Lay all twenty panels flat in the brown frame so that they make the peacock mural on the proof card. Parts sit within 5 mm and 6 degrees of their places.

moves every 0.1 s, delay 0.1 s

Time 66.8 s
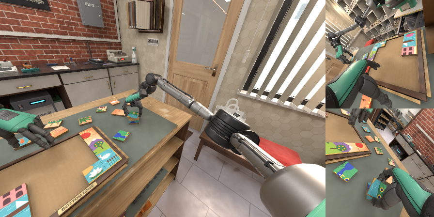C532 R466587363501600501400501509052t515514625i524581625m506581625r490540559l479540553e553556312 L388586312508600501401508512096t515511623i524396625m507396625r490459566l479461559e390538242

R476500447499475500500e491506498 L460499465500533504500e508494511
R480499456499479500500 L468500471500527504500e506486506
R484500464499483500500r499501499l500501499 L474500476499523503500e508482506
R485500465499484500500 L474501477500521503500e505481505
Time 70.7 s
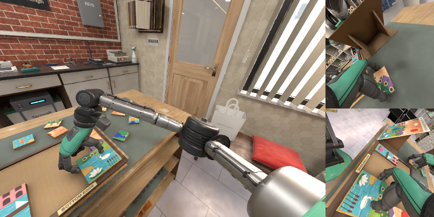C532 R444594307513598514432519429067t514506624i524588625m506589625r490540564l479539558e532560308 L362596289500600501434500575088t515504625i523403627m506400625r490460565l479461559e390535242

Rr500500502l500500502 Lt500503499r500500501l500500501
Ri500498500m500497500
Li500495498
Rm500496500 Lt500496500m500503500
R500498499 L500501500500501500500t500491500i500501498m500509500
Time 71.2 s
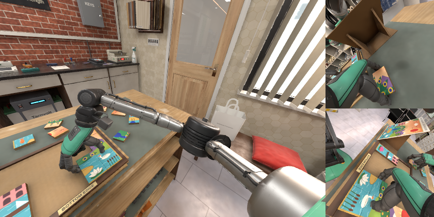C532 R444593308513598514432519429068t515506624i524589625m506590625r490540566l479539559e532560308 L362597289500600501434500575091t515507624i524403627m506400625r490460566l478461559e390535242

R499496498i500497500m500495500 L500501501501502500500t500494500i500505498m500511500
R500491499500501500500 Lt500494500i500506499m500506500
R505487503500503501500m500496500 L499499501t500499500i500495499m500506500
R519486512499511502500i499499501m500496500e525496508 L499495501t500493501i500500501m500502501
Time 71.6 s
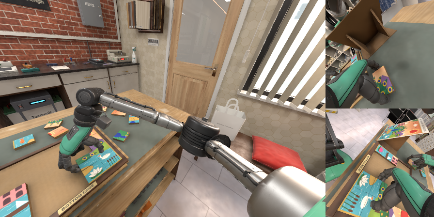C532 R444592307513598514432519429066t515506624i524587625m506588625r490540566l479539560e531559308 L362597289501600501435500576081t515501624i523406625m506405625r490460566l478461560e390535242

R535487522498520502500e544499511 L500489501t500489501i500504501m500504501r500500498l501500498
R549490531497527502500 L501480501r500500497e501489500
R560496538497531502500i499489501m499481500 L502474501m500506500l501500497e504481502
R566504542498534501500i500482501m498471500 L503477503r500500497e505481504
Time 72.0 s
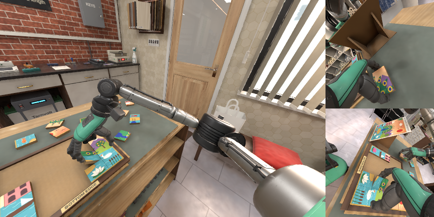C532 R454584313509599507416512447082t515506624i523600624m508607624r490540566l479539560e547559312 L362593290501600502435499576080t515499624i523404626m506404626r490460564l479461558e391533243

R564510538498533500500i501488500m499473499 L503484504r500500497l501500497e504487503
R556496533500532503500i501500500m500499500 L500491501r500500497e503492502
R553493528500532503500i501504500m500507501
R549494525500529503500m501509501 Lr500500497l500500498
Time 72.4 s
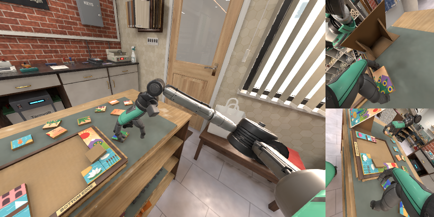C532 R482583329505600500400505498060t515506624i523584625m506580625r490540566l479539560e582560305 L361585289500600501435499576079t515499624i524405626m506405626r490460561l480461555e392526242

R543495524500525503500m500505500
R531497519501518503500i500501500
R519498511501511502500m500501500 Lr500499499l500499499
R508499504500505500500
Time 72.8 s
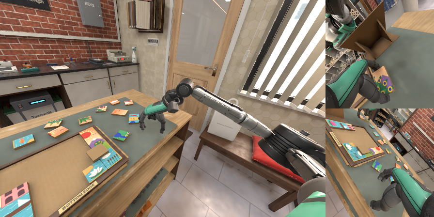C532 R498582338499600500405500531065t515506624i524587625m506587625r490540566l479539560e595558299 L361585289500600501435499576079t515499624i524405626m506405626r491460558l479461553e392526243

R502499501
Lr499499499l500499499
hold
R501500500 L501499500500499500500
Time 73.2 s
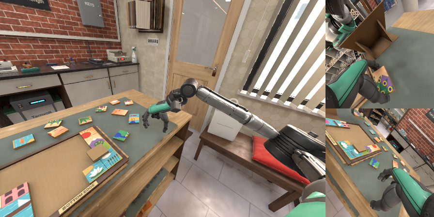C532 R499581339500600499406500533065t515506624i524587625m506587625r490540566l479539560e596558299 L362585289500600501435499576079t515499624i524405626m506405626r490459557l479459552e392527243

L505497501500496500500r500498499l500499500
L511493503500491500500
L521486507500483500500e494493488
L530479511500476500500e491493481
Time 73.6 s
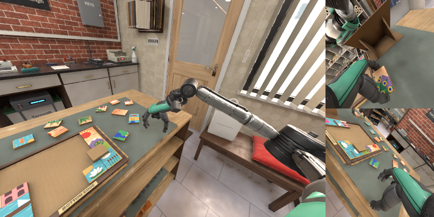C532 R499582339500600499406500533065t515506624i524587625m506587625r490540566l479539560e596558299 L366583291500600501426499567079t515499624i524405626m506405626r490457556l478458552e391525240

L538474513500469500500e486494474
L543471515500464500500e485497469
L545469516500462500500e486498470
L546468516500462499500e489496471
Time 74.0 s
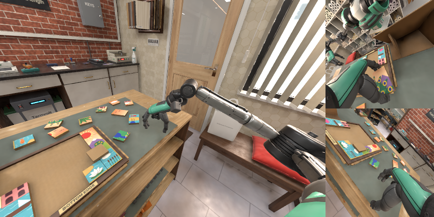C532 R499582339500600499406500533065t515506624i524587625m506587625r490540566l479539560e595558299 L381573296499600500405499530079t515499624i524405626m506405626r490457556l478458552e387523232

L546468516501463499500
L546469516501463499500
L546469516501462499500e495496477
L546468516501462499500e498492481
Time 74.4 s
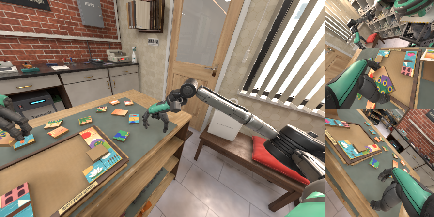C532 R499582339500600499406500533065t515506624i524587625m506587625r490540566l479539560e595558299 L403558303499600500405499470079t515499624i524405626m506405626r490457556l478458552e383520218

L545468517501462500500
R500500500 L545469516501463500500
L542472515501466499500
L536476513501471499500
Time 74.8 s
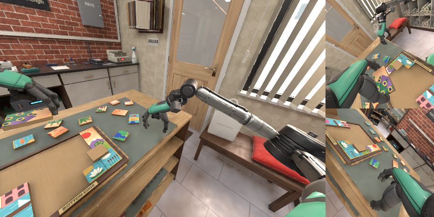C532 R499582339500600499406500533065t515506624i524587625m506587625r490540566l479539560e595558299 L421546310499600500433499426079t515499624i524405626m506405626r490457556l478458552e384513214

L525483509501479500500
L516489505501487500500
L507494502501494500500
hold
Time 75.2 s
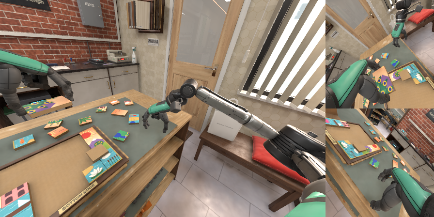C532 R499582339500600499406500533065t515506624i524587625m506587625r490540566l479539560e595558299 L429540312499600500450500413079t515499624i524405626m506405626r490457556l478458552e387508215

hold
L500500500500500499500
hold
R500499500 L500499500
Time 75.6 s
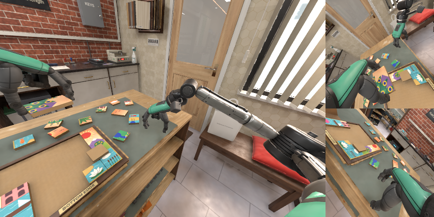C532 R499582339500600499406500533065t515506624i524587625m506587625r490540566l479539560e595558299 L429540312500600500451500413079t515499624i524405626m506405626r490457556l478458552e387508215

R500493499501500500500e498500498 L501493499e493514507
R500483499e495499496 L502483498500500501500e489523514
R500476499e492495495 L500476498e492521516
R501476499e491493495 L499475499e497517517
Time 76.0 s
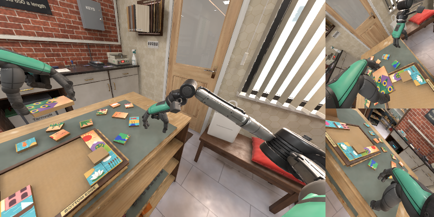C531 R498581341500600501406499533065t515506624i524587625m506587625r490540566l479539560e592563300 L428540314499600501451500413079t515499624i524405626m506405626r490457556l478458552e383520222

R500479499e491493494 L500478500e501516517
R500486500e492492493 L501486502e503514515
R500495501499500500500e493499495 L500495503e504519515
Re496505498 L500501501e503518511
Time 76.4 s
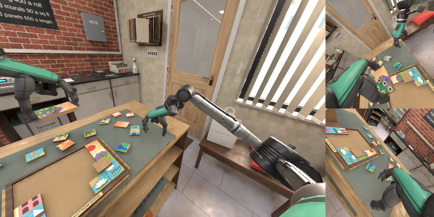C528 R496585346500600500406500533065t515506624i524587625m506587625r490540566l479539560e587570303 L426543319499600501451501413079t515499624i524405626m506405626r490457556l478458552e383537233

R499503500
hold
L501498500500500500500
R501498499
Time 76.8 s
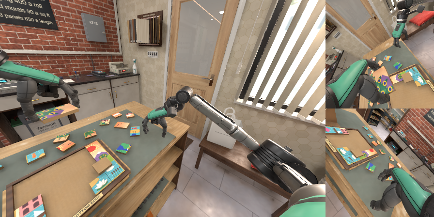C529 R496585345500600499406500533065t515506624i524587625m506587625r490540566l479539560e587571302 L426543319499600500451500413079t515499624i524405626m506405626r490457556l478458552e383539234

B500499505
B501496514
B503492526
L500499500 B505489537
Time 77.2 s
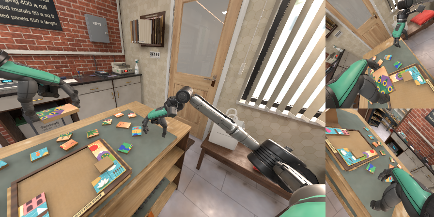C528 R496585345500600500406500533065t515506624i524587625m506587625r490540566l479539560e587571303 L426543319500600500451500413079t515499624i524405626m506405626r490457556l478458552e383539234

B506486548
B507483558
B508480566
B509478572
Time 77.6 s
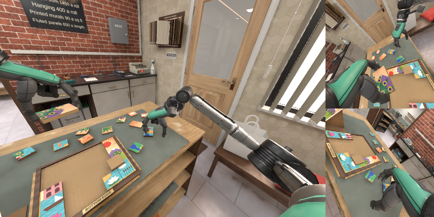C528 R496585345500600500406500533065t515506624i524587625m506587625r490540566l479539560e587571302 L426543319499600500451500413079t515499624i524405626m506405626r490457556l478458552e383539234

B510477576
B511477578
B511477579
B510477578
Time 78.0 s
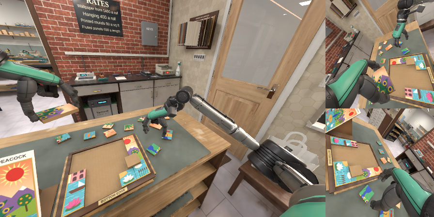C529 R496585345500600500406500533065t515506624i524587625m506587625r490540566l479539560e586571302 L426543319499600500451500413079t515499624i524405626m506405626r490457556l478458552e383539234

B509477576
B509479571
B508481564
Lt501491500i499504500 B507483555
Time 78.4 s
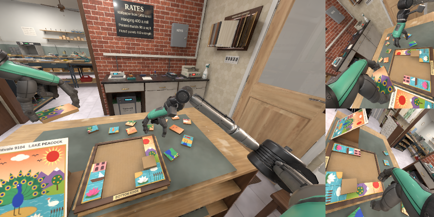C528 R496585345500600500406500533065t515506624i524587625m506587625r490540566l479539560e586571302 L426543319499600500451500413079t515499624i524405626m506405626r490457556l478458552e383539234

B506486546
B505490535
B503493523
B501496511
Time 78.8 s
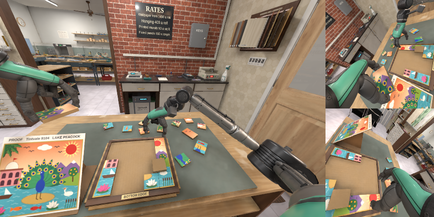C529 R496585345500600499406500533065t515506624i524587625m506587625r490540566l479539560e587571301 L426543319499600500451500413079t515499624i523405625m506405626r490457556l478458552e383539234

hold
hold
hold
hold
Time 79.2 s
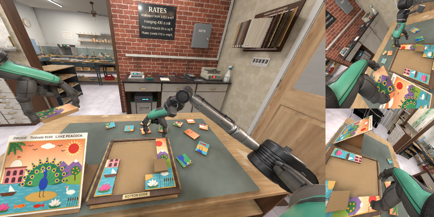C528 R496585345500600500406500533065t515506624i524587625m506587625r490540566l479539560e587571302 L426543319499600500451500413079t516499624i523405625m506405626r490457556l478458552e383539234

hold
hold
hold
R505501503500505500500t500497500i500504500m500504500 L506505502500498500500
R511502507499512500500t500496500 L514512505500496500500
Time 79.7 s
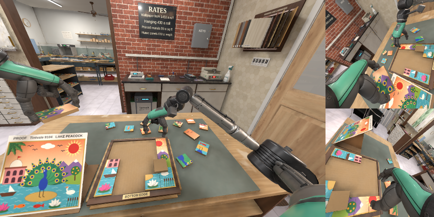C528 R497585346500600500406500535067t515506624i524588625m506588625r490540566l479539560e587571302 L427544319500600500452500412079t516499624i523405625m506405626r490457556l478458552e383539234

R522504514499523501500 L526523509500493500500t499491501i500504501m501505499
R531506520499534501500 L537532513500490500500
R538509524498541501500 L546540516500488500500
R541509527498545502500 L550544518500487500500
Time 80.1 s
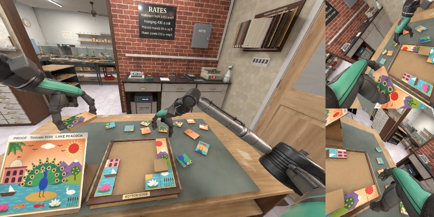C528 R509587354498600498431500573073t515503624i524591625m506591625r490540566l479539560e595569297 L441557324500600500464500407079t515499624i523405626m507405625r490457556l478458552e386542240

R542509527498546502500 L551546519500486500500e519509530
R542509527499547502500 L551546519500486500500
R542509527500547501500 L551545519501486500500
R542509527500547501500 L551546518501485500500
